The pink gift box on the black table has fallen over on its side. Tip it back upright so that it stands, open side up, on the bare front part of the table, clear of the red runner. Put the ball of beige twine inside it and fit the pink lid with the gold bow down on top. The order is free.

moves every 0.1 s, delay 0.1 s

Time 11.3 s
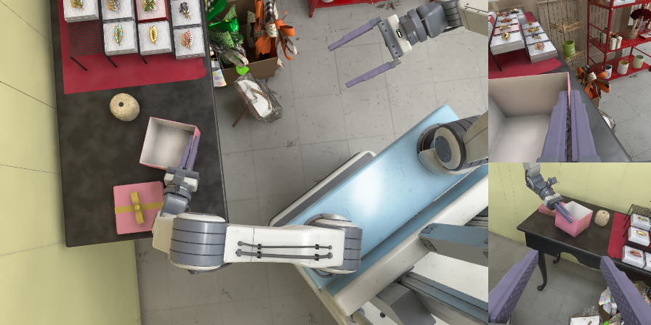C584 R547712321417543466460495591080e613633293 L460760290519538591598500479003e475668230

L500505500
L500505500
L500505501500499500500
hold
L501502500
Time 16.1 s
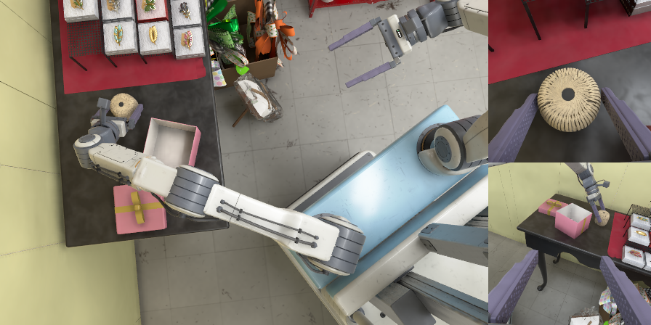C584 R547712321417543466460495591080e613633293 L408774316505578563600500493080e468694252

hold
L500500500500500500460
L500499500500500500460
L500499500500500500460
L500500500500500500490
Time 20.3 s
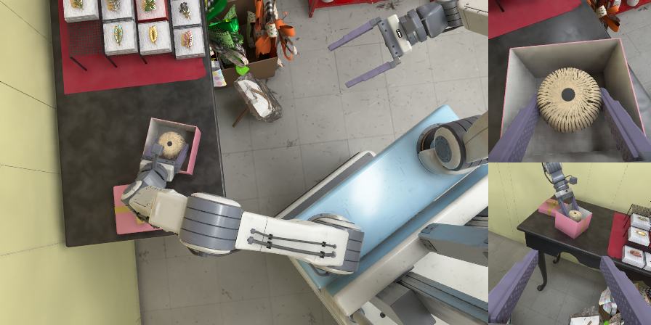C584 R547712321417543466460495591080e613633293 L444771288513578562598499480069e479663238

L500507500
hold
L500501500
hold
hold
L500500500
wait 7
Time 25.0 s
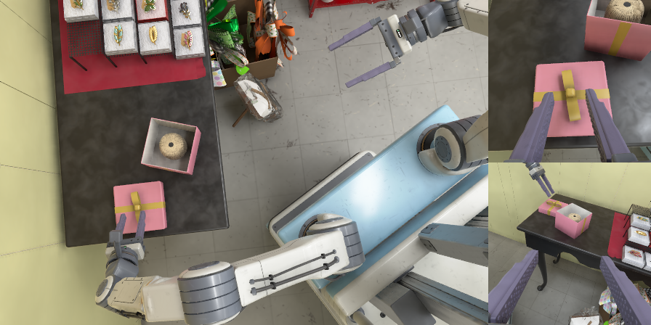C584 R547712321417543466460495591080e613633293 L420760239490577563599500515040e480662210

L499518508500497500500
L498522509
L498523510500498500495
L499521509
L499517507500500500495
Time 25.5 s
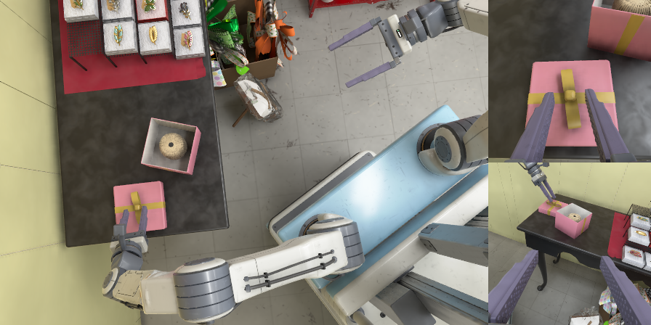C584 R547712321417543466460495591080e613633293 L420767242488577563598500519035e477665211

L499511504
L499507503
hold
hold
hold
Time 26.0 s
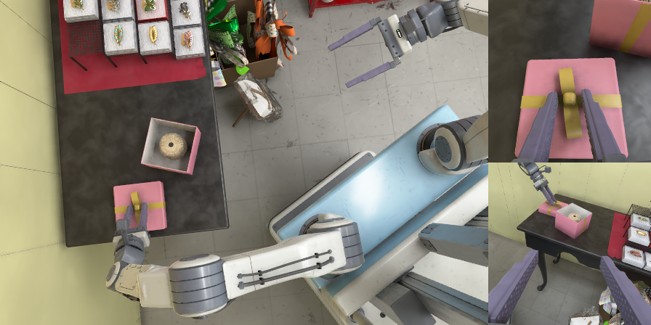C584 R547712321417543466460495591080e613633293 L419772244488577563598500519030e475668212

L500500500500500500470
hold
hold
hold
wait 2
L500495500
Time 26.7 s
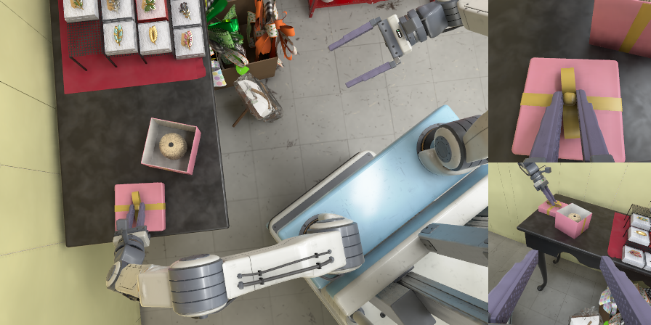C584 R547712321417543466460495591080e613633293 L419772244488577563598500519017e475668212

L501489501
L503477504500502500500
L505465508499504499500
L507453513499506499500
L509446518499507499500
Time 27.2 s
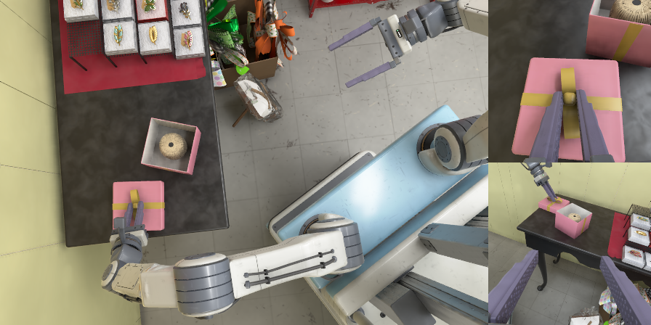C584 R547712321417543466460495591080e613633293 L421762247491577563599499515017e479662214

L513449525499508498500
L517457533498509498500
L522472543498510498500
L527485551498510498500
L530495556498510498500
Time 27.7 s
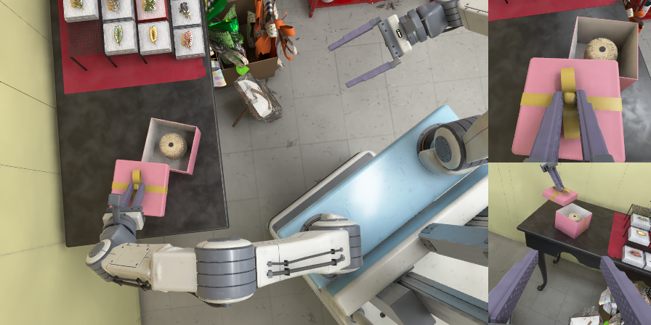C584 R547712321417543466460495591080e613633293 L429745262501579561600497502017e488652223

L531500558498509498500
L529502555499509498500
L526502549499507498500
L519501536499506499500
L513500524500504499500
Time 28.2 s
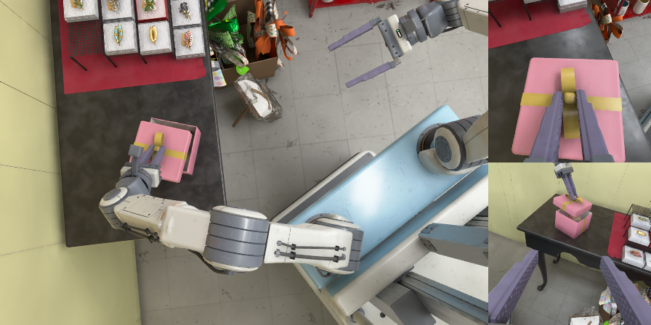C584 R547712321417543466460495591080e613633293 L441745284511581558599494489017e491650234

L507500512
hold
hold
hold
L499500500500499500500
L500500500499498500500
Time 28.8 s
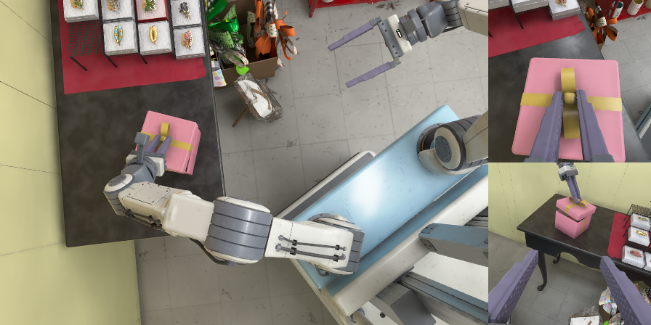C584 R547712321417543466460495591080e613633293 L442746287512580558599494488017e492650236

L500500500499496500500
L500500501499496501500
L500500501499496501500
L500500501500497501500
L500500500500498500500
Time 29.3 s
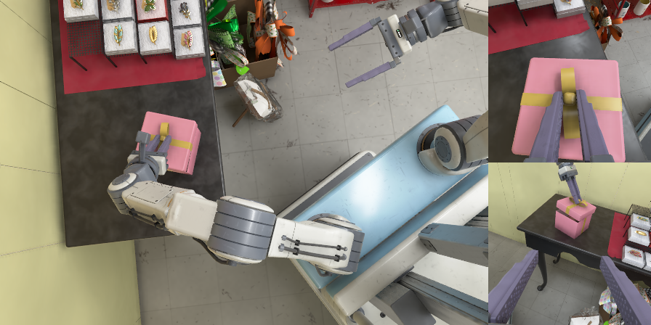C584 R547712321417543466460495591080e613633293 L442746288508581558600495493017e493649236

hold
hold
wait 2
L500501500
L501504500
L501506500
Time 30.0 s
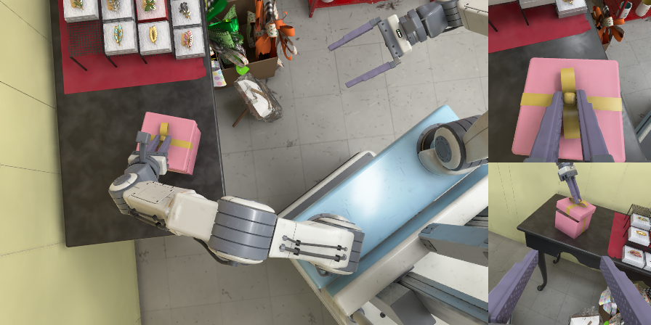C584 R547712321417543466460495591080e613633293 L442746288508581558600494494017e493649236

L501506500
L501506499
L501505498
L502504497
L502502496
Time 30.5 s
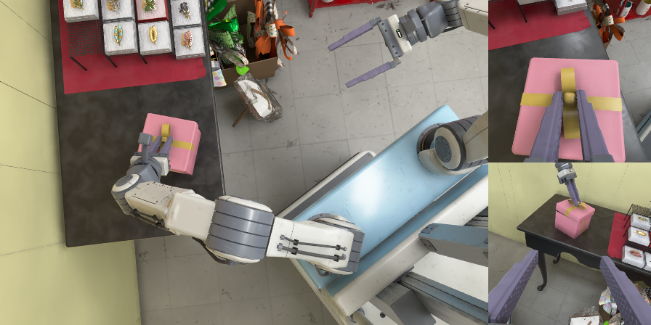C584 R547712321417543466460495591080e613633293 L443749287508581558600494494017e492650236

L503501496501500501500
L503502495502500502500
L503503496504500502500
L501504497505500503500
L500505499504500503500
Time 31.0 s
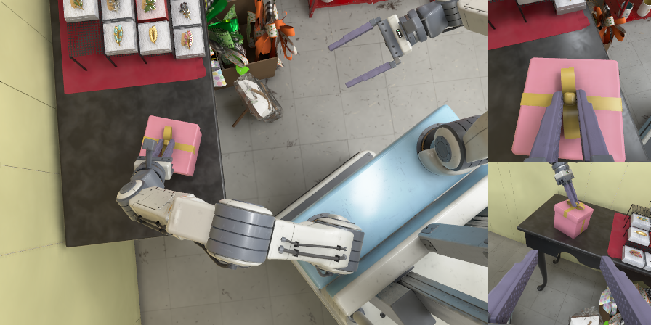C584 R547712321417543466460495591080e613633293 L444750285506579561600497494017e492649234

L500506500503500502500
L500507500
L500508500
L500508500
L500508501
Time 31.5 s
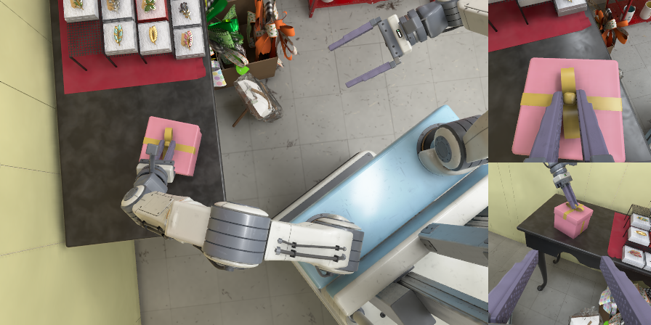C584 R547712321417543466460495591080e613633293 L444753285505577563600499494017e491651234

L500508501
L500508501
L500507500
L500507500
L500507500
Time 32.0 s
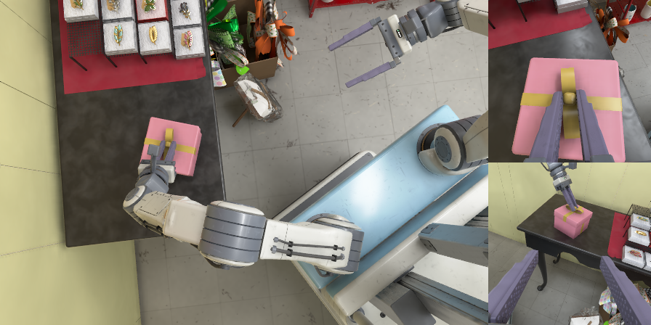C584 R547712321417543466460495591080e613633293 L444755285505577564600499494017e489652234

L500508500
L500499500499500500500
hold
hold
hold
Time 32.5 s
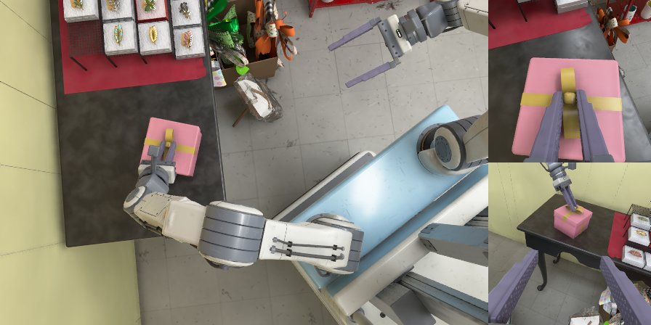C584 R547712321417543466460495591080e613633293 L444755285504577564600499494017e489652234

hold
hold
L500500500500500500519
hold
hold
hold
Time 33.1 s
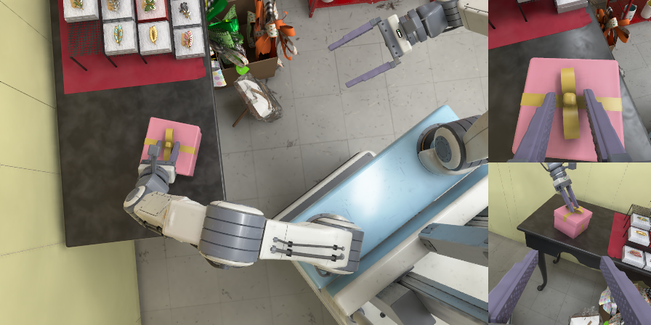C584 R547712321417543466460495591080e613633293 L444755285504577564600499494036e489652234

L500499500
L500495499
L500487496
L500477492
L499467487
L499458482
L499453476
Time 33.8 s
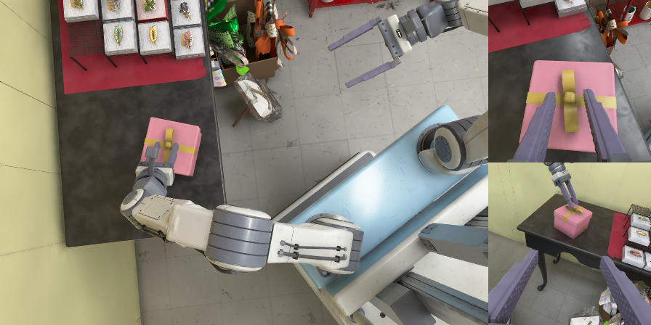C584 R547712321417543466460495591080e613633293 L444749283504577564600500494036e493649233

L499453473
L499460474
L499471480
L499482487
L500491494
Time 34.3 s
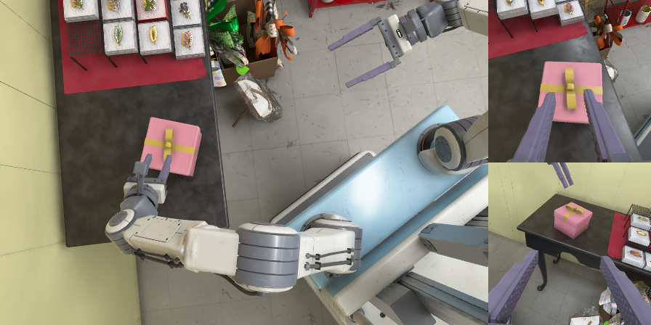C584 R547712321417543466460495591080e613633294 L443730272504577564600500494036e503642226

L500496498
hold
hold
hold
hold
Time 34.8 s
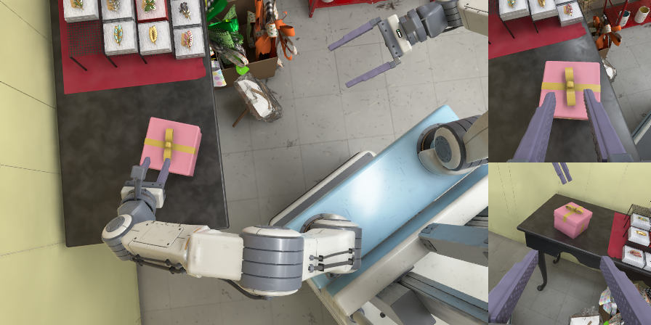C584 R547712321417543466460495591080e613633293 L443728271504577564600499494036e503641226

hold
hold
hold
hold
hold
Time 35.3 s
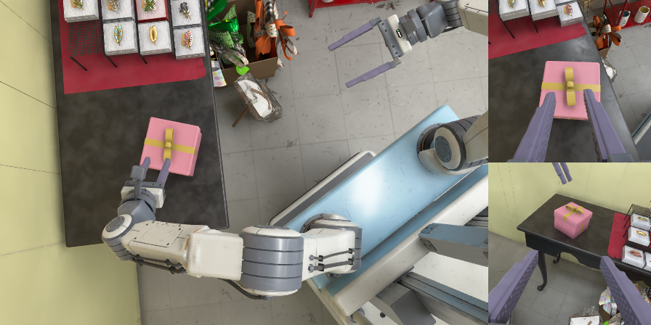C584 R547712321417543466460495591080e613633293 L443728271504577564600499494036e503641226

done
